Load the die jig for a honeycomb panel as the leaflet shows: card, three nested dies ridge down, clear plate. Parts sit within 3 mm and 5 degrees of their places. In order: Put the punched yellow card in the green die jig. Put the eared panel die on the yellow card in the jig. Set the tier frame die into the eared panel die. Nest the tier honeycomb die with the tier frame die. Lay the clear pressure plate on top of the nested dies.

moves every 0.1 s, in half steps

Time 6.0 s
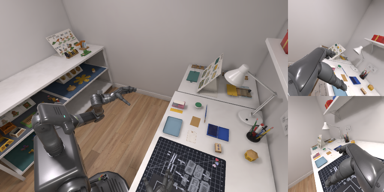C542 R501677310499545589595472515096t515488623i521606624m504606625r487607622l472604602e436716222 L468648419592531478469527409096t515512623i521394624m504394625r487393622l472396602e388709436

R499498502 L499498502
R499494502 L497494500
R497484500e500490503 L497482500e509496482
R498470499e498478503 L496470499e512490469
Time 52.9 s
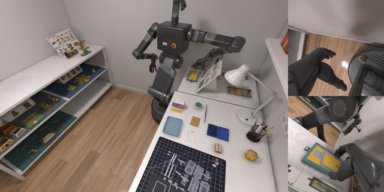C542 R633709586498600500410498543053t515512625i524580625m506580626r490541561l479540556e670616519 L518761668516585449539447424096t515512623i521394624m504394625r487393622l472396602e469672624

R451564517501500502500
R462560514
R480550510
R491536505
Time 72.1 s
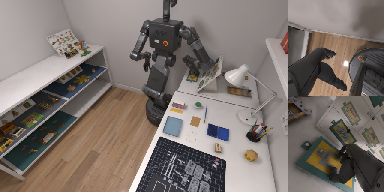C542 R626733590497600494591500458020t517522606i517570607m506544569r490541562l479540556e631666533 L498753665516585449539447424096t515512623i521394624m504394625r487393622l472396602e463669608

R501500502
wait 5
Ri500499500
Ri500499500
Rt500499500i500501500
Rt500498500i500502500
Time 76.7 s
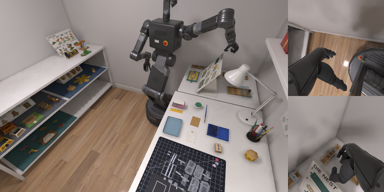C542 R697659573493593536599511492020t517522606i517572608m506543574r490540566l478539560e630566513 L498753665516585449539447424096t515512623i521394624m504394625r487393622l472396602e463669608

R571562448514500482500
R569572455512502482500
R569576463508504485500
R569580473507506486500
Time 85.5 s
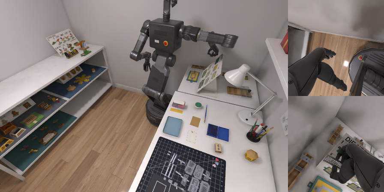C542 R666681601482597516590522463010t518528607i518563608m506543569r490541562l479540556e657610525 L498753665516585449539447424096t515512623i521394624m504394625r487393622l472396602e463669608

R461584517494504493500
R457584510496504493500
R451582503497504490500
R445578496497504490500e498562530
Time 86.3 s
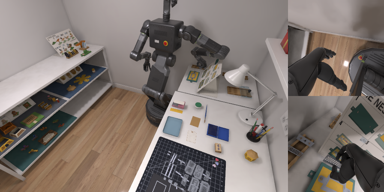C542 R643714597498599513591508458010t518528607i518563608m506543569r490541562l479540556e656639536 L498753665516585449539447424096t515512623i521394624m504394625r487393622l472396602e463669608

R428554470501502487500
R429554467501502487500
R438550471501500489500
R448544475500500492500e456548491
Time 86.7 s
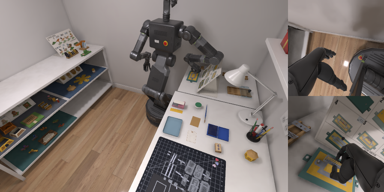C542 R629725591506599514591500458010t518528607i518563608m506543569r490541562l479540556e648652537 L498753665516585449539447424096t515512623i521394624m504394625r487393622l472396602e463669608

R464538483500500494500e457540485
R478530489t501502498i500498499e462528483
R491516498499500498500e478514489
R498504501
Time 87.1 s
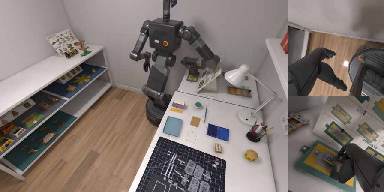C542 R625730588509599514591498458010t519528606i518563608m506543569r490541562l479540556e641658534 L498753665516585449539447424096t515512623i521394624m504394625r487393622l472396602e463669608

Rt499501499
hold
hold
R501500502499500502500
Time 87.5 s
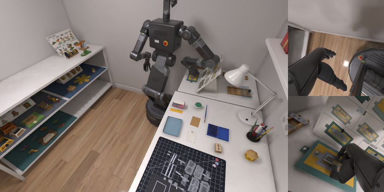C542 R625730588509599514591498458010t518528606i518563608m506543569r490541562l479540556e641658534 L498753665516585449539447424096t515512623i521394624m504394625r487393622l472396602e463669608

R500500500497498505500e496498493
R500502500497496505500e493498489
R500504500497496503500
R501508502499498502500
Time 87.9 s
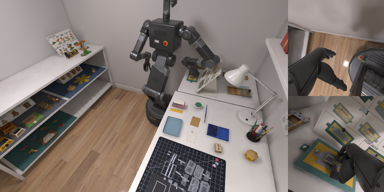C542 R625731588506599512592500460010t518528606i518563608m506543569r490541562l479540556e640658533 L498753665516585449539447424096t515512623i521394624m504394625r487393622l472396602e463669608

R501510502
R501506502
hold
hold
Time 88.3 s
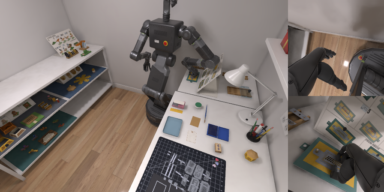C542 R625733588505599512592500460010t518528606i518563608m506543569r490541562l479540556e640658533 L498753665516585449539447424096t515512623i521394624m504394625r487393622l472396602e463669608

R499500504497506503500
R499500504497508505500
R501500504497506503500
R501500502
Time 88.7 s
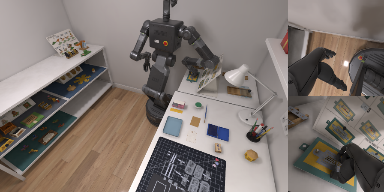C542 R625733588503599510590501456010t518528606i518563608m506543569r490541562l479540556e640659534 L498753665516585449539447424096t515512623i521394624m504394625r487393622l472396602e463669608

hold
hold
hold
R502500499
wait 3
Rt500500499i500499499
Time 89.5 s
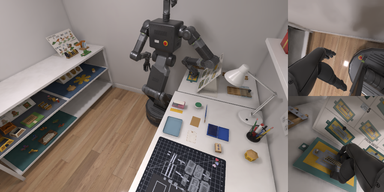C542 R625733588504599510590501456010t518528606i518563608m506543569r490541562l479540556e640659534 L498753665516585449539447424096t515512623i521394624m504394625r487393622l472396602e463669608

Rt499498500i499503500m500500502r500500502l500499501
Rt499495501i499507500m500500504r500499503l500500502
Rt499494500i499509500m500500505r500499503l500500502
Rt500495501i499508501r500500502l500500502
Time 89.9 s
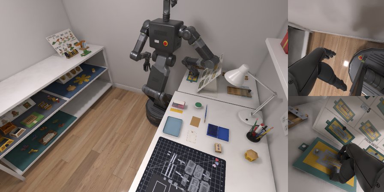C542 R625733588504599510590501456018t517523606i517570607m506543574r490540565l478540558e640659534 L498753665516585449539447424096t515512623i521394624m504394625r487393622l472396602e463669608

Rt500497500i499505500r500500502
Rt500499500i499504500
Ri500503501
R501494502l501499501
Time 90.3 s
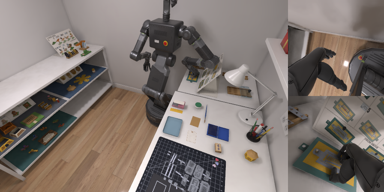C542 R625733588504599510590501456022t517522606i517573607m506543575r490540566l478540559e640659534 L498753665516585449539447424096t515512623i521394624m504394625r487393622l472396602e463669608

R501484502t500502499i500499500m500500499r500500499l501499500
R503476503502498499500i500498499m500500497r500500498l501500498
R503468505t500502500i500497499r500500497
R503472505502500499500t500500501i500499500m500500501r500500501l500500501
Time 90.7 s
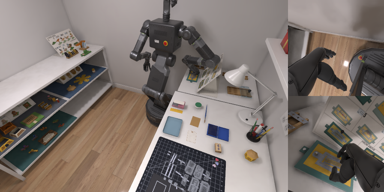C542 R625727588504599511590501457019t517524606i517572607m506543572r490540564l479539557e641657533 L498753665516585449539447424096t515512623i521394624m504394625r487393622l472396602e463669608

Rt500501500i500499500m500500501r500501500l500500501
Rt500499501i500500501m500500502r500500502l500500502
Rt500499500l500500501
R501498502
R504496493
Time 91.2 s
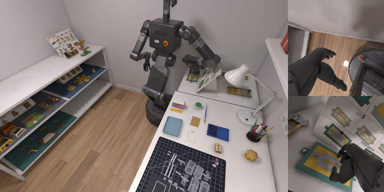C542 R626726589504599511590502456020t517523606i517572608m506543574r490540566l479539560e641657533 L498753665516585449539447424096t515512623i521394624m504394625r487393622l472396602e463669608

R512492476
R517490464
R518490460
R514492469
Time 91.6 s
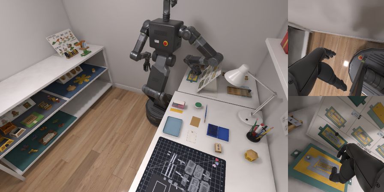C542 R628725582504599511590502456020t517523606i517572608m506543574r490540566l479539560e644650528 L498753665516585449539447424096t515512623i521394624m504394625r487393622l472396602e463669608

hold
R502498499
hold
hold
R501498502t504501501i500503502m500500501
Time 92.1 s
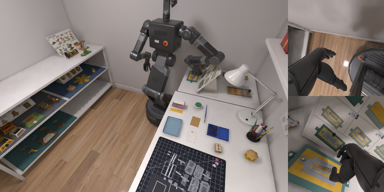C542 R629725580504599511590502456020t517523606i517572608m506543574r490540566l479539560e644647526 L498753665516585449539447424096t515512623i521394624m504394625r487393622l472396602e463669608

Rt526515503i499520507m499499515r500500505l500500501
Rt544534496i501541507m497529545r498509535l499501516
Rt545552482i507559492m497581544r494552554l492521540
Rt523560470i510550483m499602515r492596531l483564536
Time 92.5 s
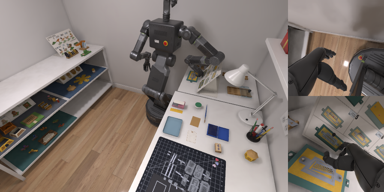C542 R629724580504599512590502456031t567562600i520623612m503594627r486566616l477547590e644647526 L498753665516585449539447424096t515512623i521394624m504394625r487393622l472396602e463669608

Rt496552469m501578487r494594496l482577512
Rt489530480i504509493r498556476l487560487
Rt494509493i499496504m500508493l497522488
Rt497493506i494475519m499479512r500496503l499506495
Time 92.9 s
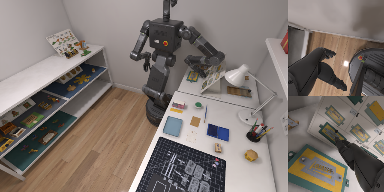C542 R629724580504599511590501456026t561601575i525638603m504646609r483643599l460618590e644647526 L498753665516585449539447424096t515512623i521394624m504394625r487393622l472396602e463669608

Rt493478514i491445528m499432514r502455521l502481512
Rt481465513i493422520m501404481r505411505l510444511
Rt469457502i498432506m503423454r507411466l517424482
Rt471466495i501461497m502465454r506444450l514443459
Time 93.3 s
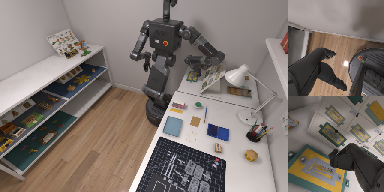C542 R629724580504599511590502456000t537562587i517556627m505546588r489546592l471547590e644647526 L498753665516585449539447424096t515512623i521394624m504394625r487393622l472396602e463669608

Rt480477493i501487497l510477460
Rt492491496i500496499m500499493
Rt497496498i500496499r500500494
R501502502t498497498i500497499
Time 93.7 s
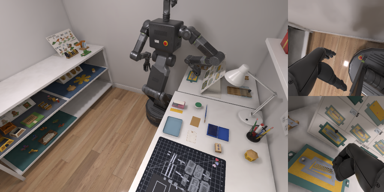C542 R629724580504599511590502456000t523546582i517549625m506543575r490540568l477538560e644647526 L498753665516585449539447424096t515512623i521394624m504394625r487393622l472396602e463669608

R501508502
R499512502
R499512502
R501508502
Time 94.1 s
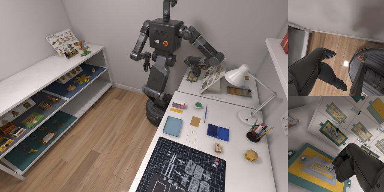C542 R629727580504599511590502456000t521544580i517548624m506543575r490540566l478538560e644648527 L498753665516585449539447424096t515512623i521394624m504394625r487393622l472396602e463669608

R501504502
hold
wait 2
R501500502
R499502502
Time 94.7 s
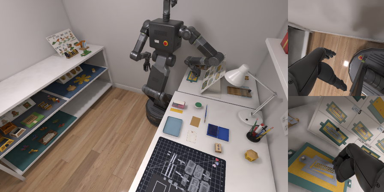C542 R629728580504599511590502456000t521544580i517548624m506543575r490540566l478538560e644649527 L498753665516585449539447424096t515512623i521394624m504394625r487393622l472396602e463669608

R497504505
R497502505
R498500507
R496498507
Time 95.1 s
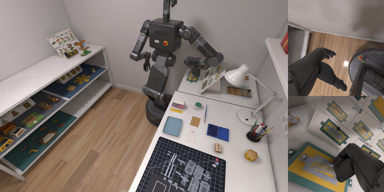C542 R629728580504599511590502456000t521544580i517548624m506543575r490540566l478538560e643650527 L498753665516585449539447424096t515512623i521394624m504394625r487393622l472396602e463669608

R496498507i500501500
R494498508
R494500510i500499500
R496500509i500498500
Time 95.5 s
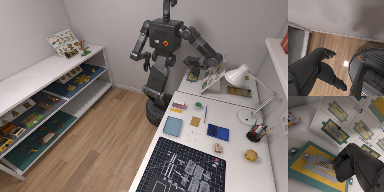C542 R628728582504599511590502456000t521544580i517548624m506543575r490540566l478538560e642651528 L498753665516585449539447424096t515512623i521394624m504394625r487393622l472396602e463669608

R496498507i500497499
R496500507i500500501
R496500509
R499498511
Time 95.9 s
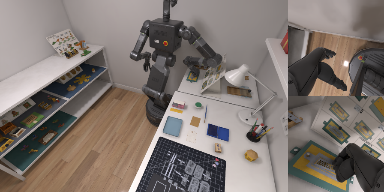C542 R627728583504599511590502456000t521544580i517547624m506543575r490540566l478538560e642653529 L498753665516585449539447424096t515512623i521394624m504394625r487393622l472396602e463669608

R501496510
R502494506
R499488502
R495482497
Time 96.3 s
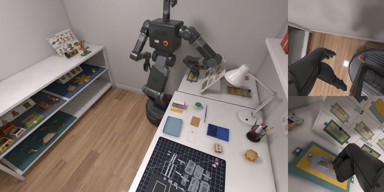C542 R627727584504599512590502456000t521544580i518547624m506543575r490540566l478538560e642653529 L498753665516585449539447424096t515512623i521394624m504394625r487393622l472396602e463669608

R494480493
R494482491
R494488493
hold
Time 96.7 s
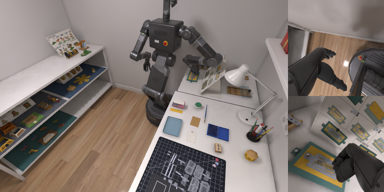C542 R625724582504599511590502456000t521544580i518547624m506543575r490540566l478538560e642652528 L498753665516585449539447424096t515512623i521394624m504394625r487393622l472396602e463669608

hold
hold
R495504514
R490510525
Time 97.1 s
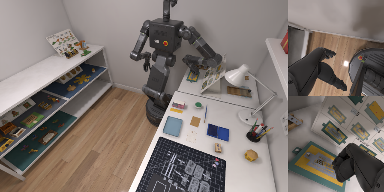C542 R624724583504599511590502456000t521544580i518547624m506543575r490540566l478538560e641653528 L498753665516585449539447424096t515512623i521394624m504394625r487393622l472396602e463669608

R489514528
R490514523
R496512516
R498508509e484512496
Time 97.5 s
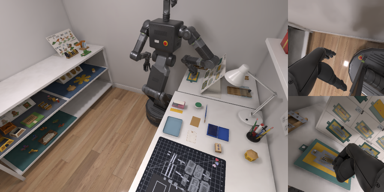C542 R623727587504599511590501456000t521544580i518547624m506543575r490540566l478538560e639658531 L498753665516585449539447424096t515512623i521394624m504394625r487393622l472396602e463669608

R501506504
R498504501500500500500
R500502500
R500502500
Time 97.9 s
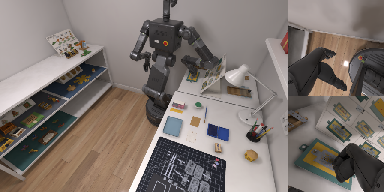C542 R623728587504599512590501456000t521544580i518546624m506543575r490540566l478538560e637659530 L498753665516585449539447424096t515512623i521394624m504394625r487393622l472396602e463669608

R502502499
R503502497i499503501
R505502495
R505502495
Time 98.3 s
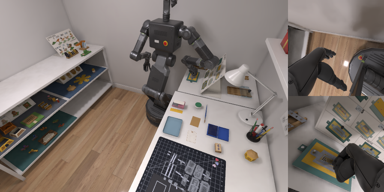C542 R623728586504599512590501456000t521544580i518545624m506543575r490540566l478538560e638658530 L498753665516584449539447424096t515512623i521394624m504394625r487393622l472396602e463669608

Ri499505502
hold
Ri499506502
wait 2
R502502499
R504504499i499506502
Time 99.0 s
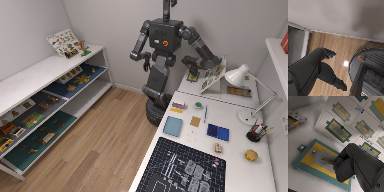C542 R624728586504599512590502456000t521544580i517547624m506543575r490540566l478538560e638658529 L498753665516584449539447424096t515512623i521394624m504394625r487393622l472396602e463669608

hold
R504502499
hold
Ri499507502
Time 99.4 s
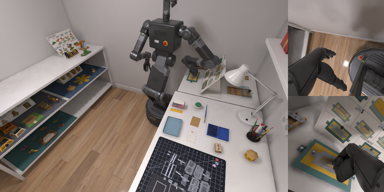C542 R624728586504599512590502456000t521544580i517547624m506543575r490540566l478538560e638657529 L498753665516584449539447424096t515512623i521394624m504394625r487393622l472396602e463669608

R502504499
hold
hold
R500504500500502500500
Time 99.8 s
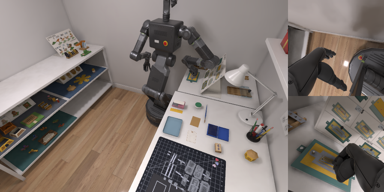C542 R624728586504599512590501456000t521544580i517548625m506543575r490540566l478538560e638657529 L498753665516585449539447424096t515512623i521394624m504394625r487393622l472396602e463669608

R499504502498504501500
R497504503498506501500
R497504505500508500500i499505501e485512498
R497504505500508500500e480514495
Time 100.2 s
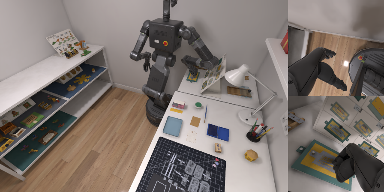C542 R624728587505599512588501452000t521544580i517549625m506543575r490540566l478538560e636659529 L498753665516585449539447424096t515512623i521394624m504394625r487393622l472396602e463669608

R495504505499508502500i499505501e480514495
R495502505499508502500
R495502505500508500500i499505501e481512497
R497504503500504500500i499504501e484508496
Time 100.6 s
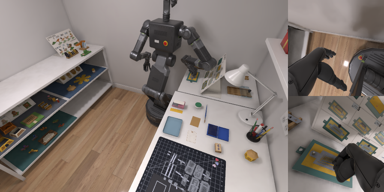C542 R623728587506599511585501447000t521544580i517549625m506543575r490540566l478538560e633661529 L498753665516585449539447424096t515512623i521394624m504394625r487393622l472396602e463669608

hold
Ri499505501
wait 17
Ri499506501
hold
hold
hold
R501496502
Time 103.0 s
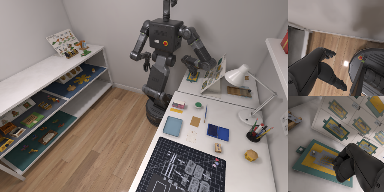C542 R623728587505599511585501447000t521544580i517549625m506543575r490540566l478538560e632662529 L498753665516585449539447424096t515512623i521394624m504394625r487393622l472396602e463669608

R502490499i498507501e493498489
R510486489500498500500i499503501e491488475
R515488479500496500500i500499500
R525494470500496500500i500497499
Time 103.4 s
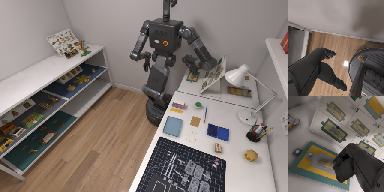C542 R625726584505599511586501449000t521544580i517550625m506543575r490540566l478538560e632659525 L498753665516585449539447424096t515512623i521394624m504394625r487393622l472396602e463669608

R530500467500496500500
R525504477500496500500
R515508488500496500500
R505508497
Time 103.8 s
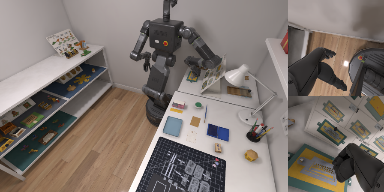C542 R629727579505599512587502451000t521544580i517548624m506543575r490540566l478538560e635652521 L498753665516585449539447424096t515512623i521394624m504394625r487393622l472396602e463669608

R500508500
hold
R497502503
R487498506
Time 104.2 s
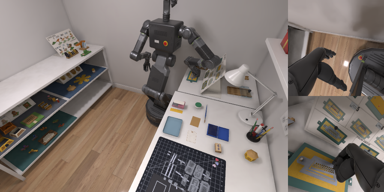C542 R629728579505599512587501451000t521544580i517548624m506543575r490540566l478538560e635653521 L498753665516585449539447424096t515512623i521394624m504394625r487393622l472396602e463669608

R481498507
R486498508
R491500505i500498499
Ri500498499
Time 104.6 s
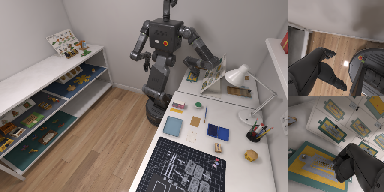C542 R627728580505599512587501451000t521544580i516553626m506543575r490540566l478538560e633655522 L498753665516585449539447424096t515512623i521394624m504394625r487393622l472396602e463669608

Ri501494498
R499500502i501493498
R502500499i501492498
R506500498i501492498
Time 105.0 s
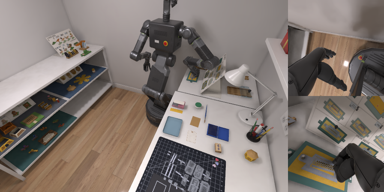C542 R627728580505599512587501451000t521544580i517551625m506543575r490540566l478538560e634654522 L498753665516585449539447424096t515512623i521394624m504394625r487393622l472396602e463669608

R508500498
R506498500i501494498
R504496501
hold
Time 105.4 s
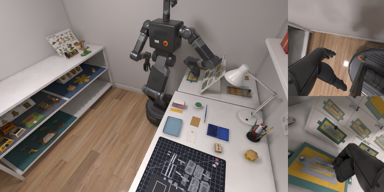C542 R628728579505599512587501451000t521544580i518545623m506543575r490540566l478538560e634653521 L498753665516585449539447424096t515512623i521394624m504394625r487393622l472396602e463669608

Ri500501500
Ri500502501
hold
hold
R501500502i499502501
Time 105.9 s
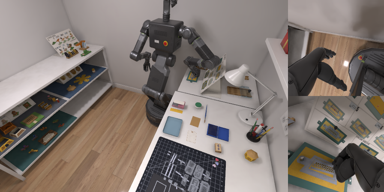C542 R628728579505599512587502451000t521544580i518546624m506543575r490540566l478538560e635653521 L498753665516585449539447424096t515512623i521394624m504394625r487393622l472396602e463669608

R501502502
hold
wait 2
R501498502
R501496502i500499500
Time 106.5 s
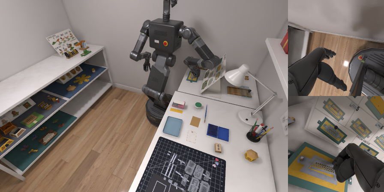C542 R628728579505599512587502451000t521544580i517548624m506543575r490540566l478538560e634653521 L498753665516585449539447424096t515512623i521394624m504394625r487393622l472396602e463669608

R499496504i500501500
R495498505
R493500506i500501500
R493500504
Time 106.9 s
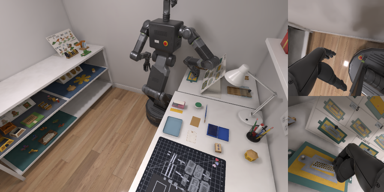C542 R627728580505599512587502451000t521544580i518545624m506543575r490540566l478538560e634654521 L498753665516585449539447424096t515512623i521394624m504394625r487393622l472396602e463669608

R495498503i500502501
R495498503i500502501
R493500504
R493500504
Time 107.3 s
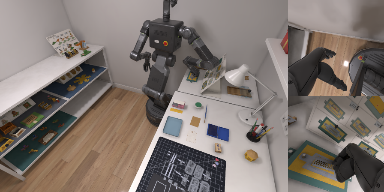C542 R626728580505599512587501451000t521544580i518547624m506543575r490540566l478538560e633655522 L498753665516585449539447424096t515512623i521394624m504394625r487393622l472396602e463669608

Ri499501500
hold
hold
hold
R501498504i500502501
